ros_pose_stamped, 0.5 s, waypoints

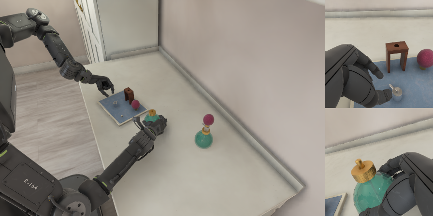R 564 -52 803, 9 88 -47, 100 -9 2, 64, tips 13 1 104, 18 76 106, 4 80 106, -10 77 103, -23 77 91. L 439 169 838, 26 -52 -81, -90 -45 0, 11, tips 13 -22 104, 13 -56 105, 5 -36 63, -9 -34 55, -18 -33 50. Base. Camera 302 -633 1446, 35 66 -67, 89 -45 2
right_pose: {position: {x: 0.5641, y: -0.0522, z: 0.8030}, orientation: {x: -0.629, y: -0.583, z: -0.385, w: 0.340}}
right_gripper: {position: 0.0645}
right_thumb: {thumb_x: 0.0128, thumb_y: 0.0012, thumb_z: 0.1044}
right_index: {index_x: 0.0182, index_y: 0.0763, index_z: 0.1058}
right_middle: {middle_x: 0.0035, middle_y: 0.0801, middle_z: 0.1056}
right_ring: {ring_x: -0.0103, ring_y: 0.0766, ring_z: 0.1025}
right_little: {little_x: -0.0227, little_y: 0.0767, little_z: 0.0911}
left_pose: {position: {x: 0.4388, y: 0.1689, z: 0.8379}, orientation: {x: 0.809, y: -0.501, z: 0.261, w: 0.162}}
left_gripper: {position: 0.0114}
left_thumb: {thumb_x: 0.0128, thumb_y: -0.0222, thumb_z: 0.1042}
left_index: {index_x: 0.0131, index_y: -0.0559, index_z: 0.1048}
left_middle: {middle_x: 0.0051, middle_y: -0.0365, middle_z: 0.0627}
left_ring: {ring_x: -0.0086, ring_y: -0.0342, ring_z: 0.0551}
left_little: {little_x: -0.0183, little_y: -0.0327, little_z: 0.0498}
base: {forward: 0.0000, left: 0.0000, turn_left: 0.000}

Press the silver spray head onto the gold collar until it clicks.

right_pose: {position: {x: 0.5640, y: -0.0511, z: 0.8020}, orientation: {x: -0.630, y: -0.583, z: -0.384, w: 0.341}}
right_gripper: {position: 0.0494}
right_thumb: {thumb_x: 0.0146, thumb_y: 0.0452, thumb_z: 0.0944}
right_index: {index_x: 0.0155, index_y: 0.0505, index_z: 0.1034}
right_middle: {middle_x: 0.0033, middle_y: 0.0673, middle_z: 0.1049}
right_ring: {ring_x: -0.0082, ring_y: 0.0691, ring_z: 0.1026}
left_pose: {position: {x: 0.4476, y: 0.1525, z: 0.8118}, orientation: {x: 0.809, y: -0.501, z: 0.261, w: 0.162}}
left_gripper: {position: 0.0116}
left_thumb: {thumb_x: 0.0130, thumb_y: -0.0221, thumb_z: 0.1042}
left_index: {index_x: 0.0130, index_y: -0.0561, index_z: 0.1048}
left_middle: {middle_x: 0.0050, middle_y: -0.0364, middle_z: 0.0619}
left_little: {little_x: -0.0181, little_y: -0.0327, little_z: 0.0498}
base: {forward: -0.0001, left: 0.0001, turn_left: 0.000}
